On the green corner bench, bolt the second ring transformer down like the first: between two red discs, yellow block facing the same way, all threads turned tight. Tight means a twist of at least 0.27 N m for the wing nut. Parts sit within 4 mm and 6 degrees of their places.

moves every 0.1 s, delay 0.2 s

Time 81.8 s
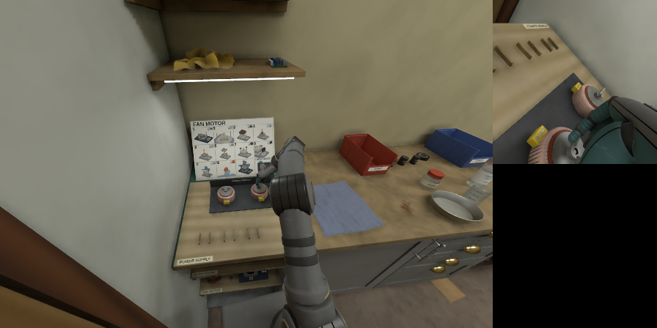C538 R518632379500600500401500485021t513514604i513558604m506537563e524571312

Ri499508501
R500500501
Ri498507500
Ri498506500
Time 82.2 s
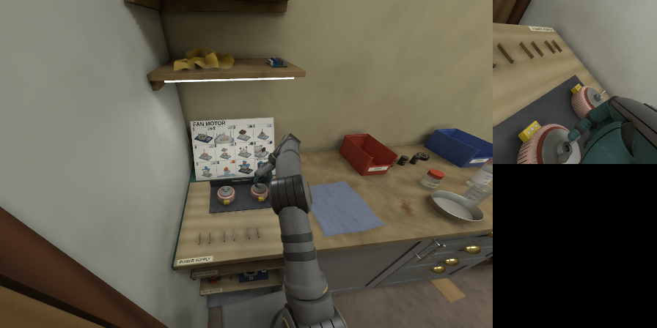C538 R516633382500600500402500478023t513514604i514562605m506537563e525575315

R499499504i498506500
R498499511
R500499516
R506500518
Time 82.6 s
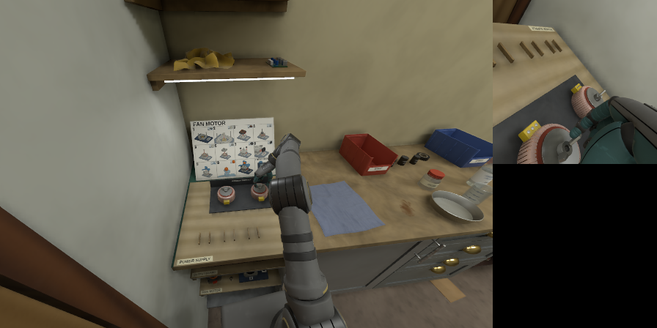C538 R516633382500600500402500478025t513514604i513566606m506537563e525576316

R514500514i499500499
R520500509
R521500501i499496499
R520500493i500494500e502494497
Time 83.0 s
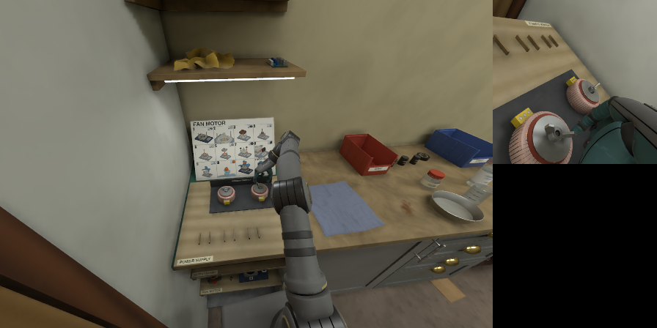C539 R518633387500600500402500478027t513514604i512571605m506537563e529582320

R516500486i500493500e496486492
R510500481i501492500
R502499479i502492500
R494499480i502493500
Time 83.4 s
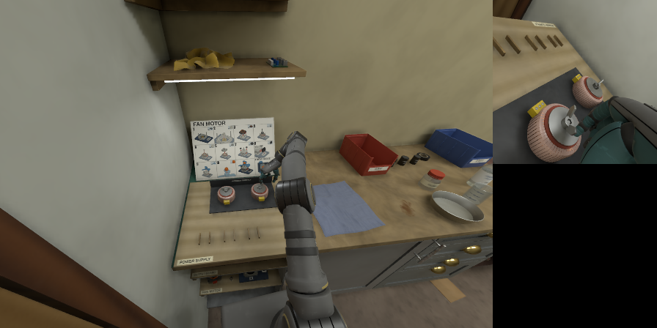C539 R524633386500600500402500479027t513514604i511569605m506537563e529580319

R487500484i502494500
R481500490
R480500498i501501501
R483500507i501504501
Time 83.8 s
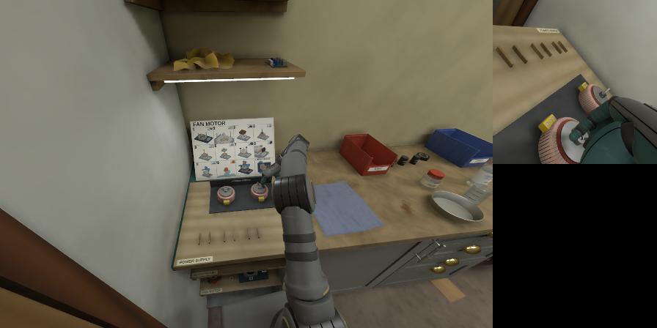C539 R522633379500600501402500479022t513514604i513559605m506537563e525572313

R487501511500495500500t500504501i500499501
R490501509500486500500t500505500i499499500
R493501505500478500500t500505500
R494501502500474500500i499501500
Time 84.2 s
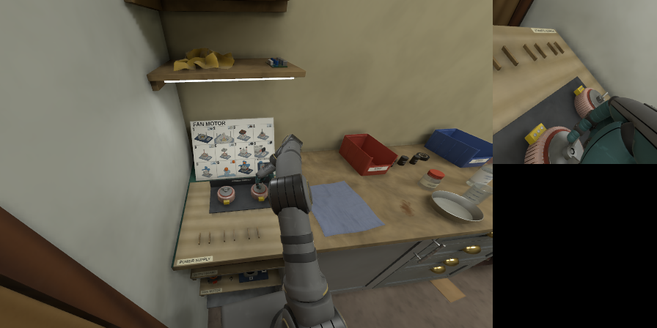C538 R516633381500600500403500476019t513515604i514557605m506537563e524576316

R495501501500473500500t500504500i499498500m500500499
R495501501500473500500t500508499i500494499m500500497
R495501500t500513497i501490497
R496501500500499501500m500500497
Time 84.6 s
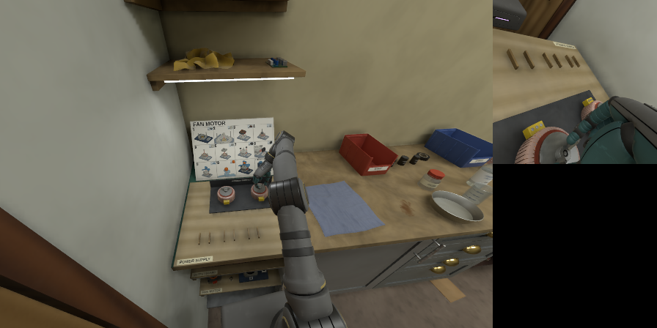C539 R515633381500600500415500447016t514517605i513554605m506537562e526585321

R497501500500517501500t498512497i501495498m500500497
R496500500500531501500t498511498i500499500e491470483
R496500501500538500500m500500497e489466478
R496500501500541500500t499513498i500498500e488466475
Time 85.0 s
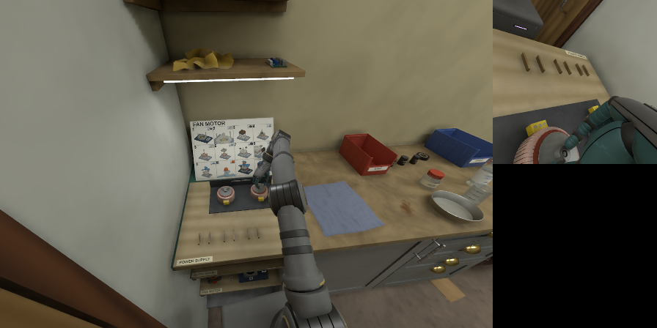C539 R514633381500600500414500449012t515517604i514548603m506537558e525581319

R497500502500542500500t499512498m500500497
R497500502500542501500t499510498i499500500
R497500502500543501500t498508499i499503501m500500498
R497500503500543500500t498506499i499505501m500501499
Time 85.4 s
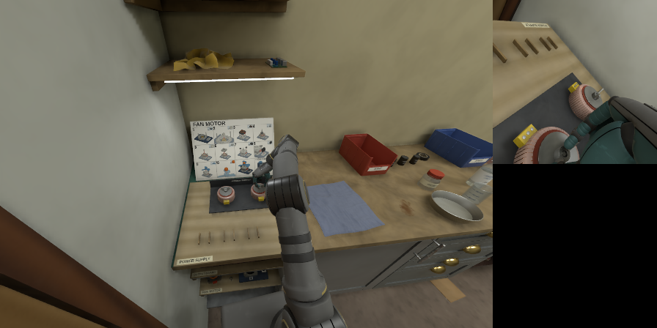C538 R514633382500600500401500489013t515517605i515547603m506537556e522572313

R498500503500535500500t498505499i499506501m500501500
R499500503501521500500t499504499i499507501m500500502
R499500503i499507502m500499503
Rt499507499i499504501
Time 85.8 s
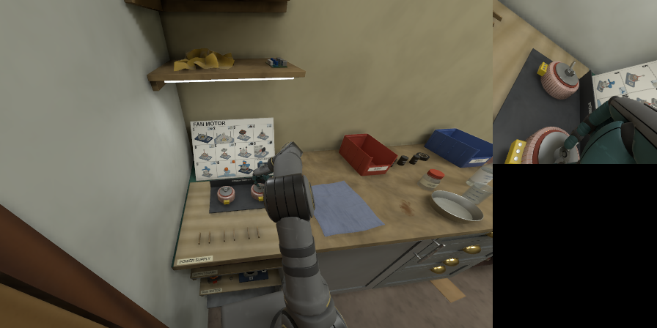C538 R514633382500600500409500541014t514516605i514548603m506538554e520562302

Rt500511498i499500500m500500501
Rt500514497i500498499m500501498
R499500503500510500500m500500498
R499500503500527500500t500515497i500496499m500500498
